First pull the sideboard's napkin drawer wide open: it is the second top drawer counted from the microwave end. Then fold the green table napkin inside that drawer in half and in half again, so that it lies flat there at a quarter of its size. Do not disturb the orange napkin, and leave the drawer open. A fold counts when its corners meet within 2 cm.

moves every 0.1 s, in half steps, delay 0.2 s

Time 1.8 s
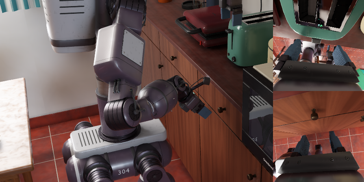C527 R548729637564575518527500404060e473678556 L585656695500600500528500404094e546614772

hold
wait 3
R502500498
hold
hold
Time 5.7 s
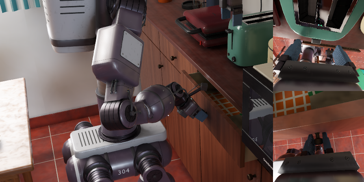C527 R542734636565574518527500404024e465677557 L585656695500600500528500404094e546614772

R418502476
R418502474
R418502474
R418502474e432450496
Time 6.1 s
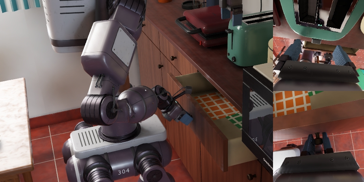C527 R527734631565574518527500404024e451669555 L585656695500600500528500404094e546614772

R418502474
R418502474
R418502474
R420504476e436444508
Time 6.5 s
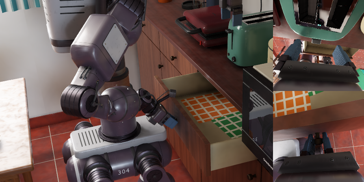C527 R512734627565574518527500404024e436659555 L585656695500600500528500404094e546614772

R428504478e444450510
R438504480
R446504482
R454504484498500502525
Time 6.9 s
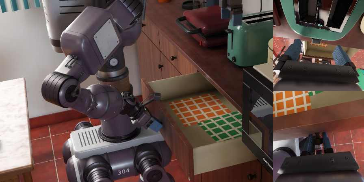C527 R498734623565574519527500404024e425649558 L585656695500600500528500404094e546614772

R468504488
R482504492
hold
hold
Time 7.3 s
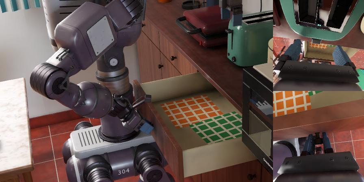C527 R491734621565574518527500404031e419644560 L585656695500600500528500404094e546614772

hold
R500498500
R494494498
R488488498
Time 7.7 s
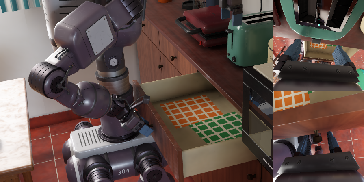C527 R490734621564574518527500404049e419644560 L585656695500600500528500404094e546614772

R486486498
R488488496
R494492496
hold
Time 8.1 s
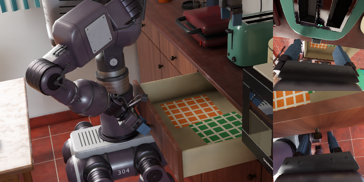C527 R488732620564574518527500404049e417641560 L585656695500600500528500404094e546614772

R500500500
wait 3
R498500500
R498500502
hold
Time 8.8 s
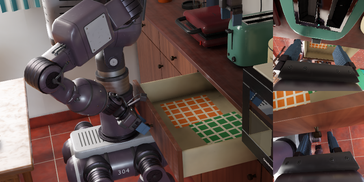C527 R487731620564574518527500404049e417640560 L585656695500600500528500404094e546614772

hold
hold
R500496500e494496504 L500494500
R502486500e472490522 L500480500500500498500e496476498
R504472500500500498500e456480534 L498464500e488452496
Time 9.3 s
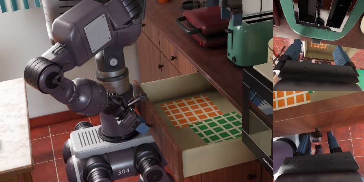C527 R487731620564574518527500404049e416640561 L585655695500600500528500404094e546614772

R502458500e452472534 L496450500e482438492
R498448500e458464526 L498446500e482436490
R500448500e468462518 L502452500e484442490
R500456500e478468512 L502460500e486450492
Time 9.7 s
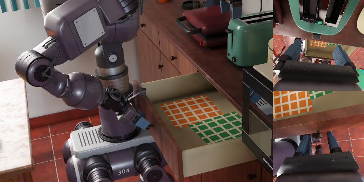C527 R488723620565574518527500404049e407634567 L584645695501600500528500404094e543602770

R498460500e482470508 L500464500e488454492
R498464500e484470508 L500466500e490456494
R500464500e486470510 L500468500e492458494
R500462500e488466508 L500466500e492458494
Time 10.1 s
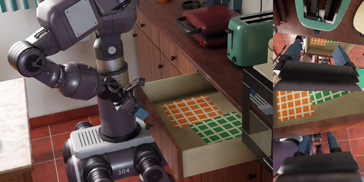C527 R487714620565574518527500404049e403627569 L585637695501600500528500404094e540591769

R498458500e492462502 L500462500e494454494
R496462498500500502500e496462498 L500464500e496456496
R498466500e500464498 L502468500500500502500e498460496
R500472500e502468502 L502476502e498462498
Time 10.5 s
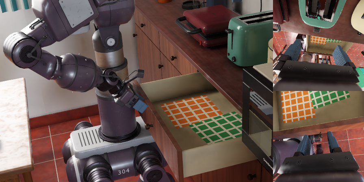C527 R487705620565574518527500404049e401620570 L585629695501600500528500404094e539582768

R500486500e502482502 L500488502
Re500496502
L500500500
hold
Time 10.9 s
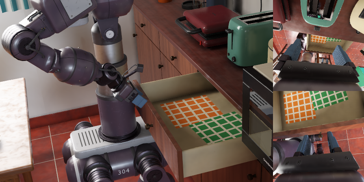C527 R487702620564574518527500404049e401616571 L585626695500600500528500404094e539577768

R500498500
hold
hold
hold
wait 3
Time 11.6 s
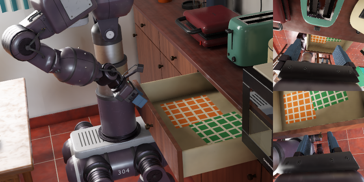C527 R487702620564574518527500404049e401616570 L585626695500600500528500404094e539577768

R520502500498498506510
R542506498496498512500
R570510494492496520500
R588512494490496528500
R600514496490494532500
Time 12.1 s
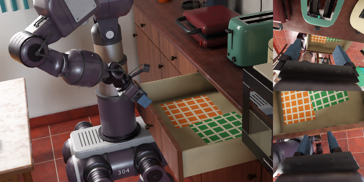C527 R495703619558580516528499404049e414622560 L585626695500600500528500404094e539577768

R602514496490494534500
R604514494488494534500
R602514494488494534500 L500500500
R602514494488494532500
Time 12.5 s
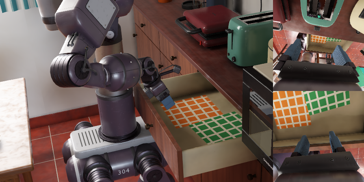C527 R517706618536592511533499406059e449636548 L585626695500600500528500404094e539577768

R602512494490496532500
R598510494490496532500
R592508494490496530500
R572508496492496524500
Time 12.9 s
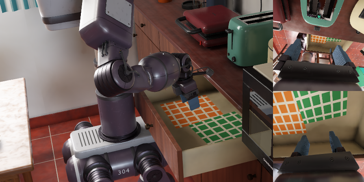C527 R538709617513599504537499407059e479643549 L585626695500600500528500404094e539577768

R548506498496498516500
R524502500498498508500
hold
hold
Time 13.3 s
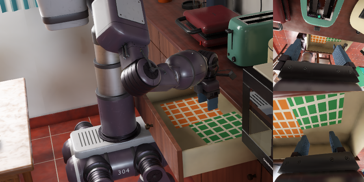C527 R550710616500600500539500408059e493645553 L585626695500600500528500404094e539577768

hold
R502520500
R508544502
R512566504
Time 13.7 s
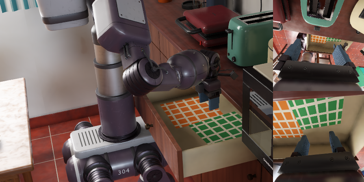C527 R550712616500600500539500408059e493646554 L585626695500600500528500404094e539577768

R516580506
R514584504
R512576504
R510560504
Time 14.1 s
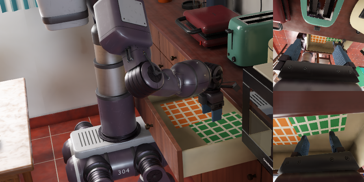C527 R553728617500600500539500408059e494652560 L585626695500600500528500404094e539577768

R504546502
R502538500
R502534500
R500532500
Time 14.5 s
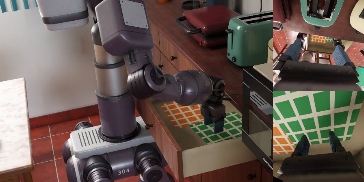C527 R554739618500600500539500408059e495655565 L585626695500600500528500404094e539577768

R500530500
R500518500
R500506500
hold
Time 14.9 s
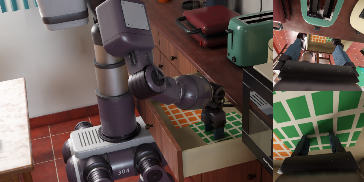C527 R554744618500600500539500408059e496657568 L585626695500600500528500404094e539577768

hold
R484506492
R470506486
R456506482
R452506480
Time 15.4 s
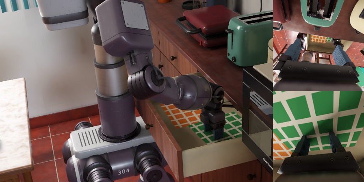C527 R552744617500600500539500408059e494657566 L585626695500600500528500404094e539577768

R450506478
R452506478
R458506480
R464504484
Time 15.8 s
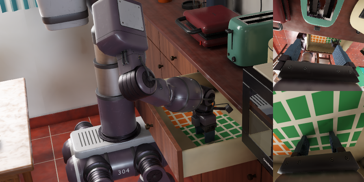C527 R542744613500600500539500408059e487655562 L585626695500600500528500404094e539577768

R476486490
R490464496
R500440500
R504430502
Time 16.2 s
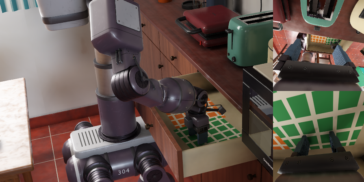C527 R537741611500600500539500408059e483652558 L585626695500600500528500404094e539577768

R506436502
R504452502e510480480
R502474502
hold
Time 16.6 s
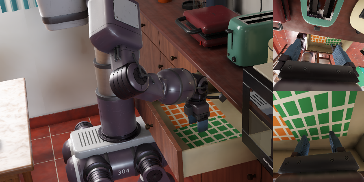C527 R538728611500600500539500408059e483647553 L585626695500600500528500404094e539577768

R500500500
hold
R504502500500500500468
R518510506
R532522514
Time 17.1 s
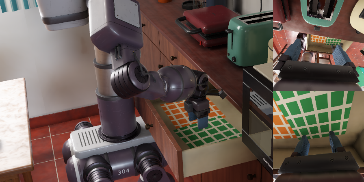C527 R539727611500600500539500408059e484647553 L585626695500600500528500404094e539577768

R548532520
R554540520
R542540516
R524536510
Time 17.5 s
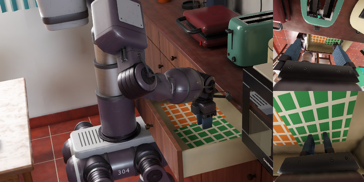C527 R548733615500600500539500408027e491652559 L585626695500600500528500404094e539577768

R508534504
R502534502
R500534500
R500530500
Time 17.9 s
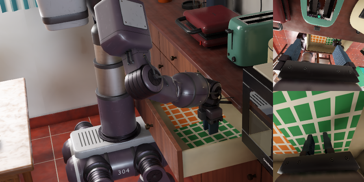C527 R551741616500600500539500408027e493655564 L585626695500600500528500404094e539577768

R500520500
hold
hold
hold
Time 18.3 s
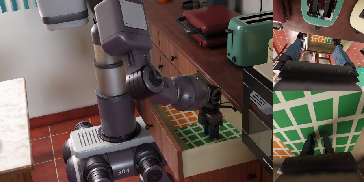C527 R551744616500600500539500408027e494656566 L585626695500600500528500404094e539577768

R498508498500500500493
R498508498500500500490
R496508498
R496508496
R494508496
R494508496500500500491
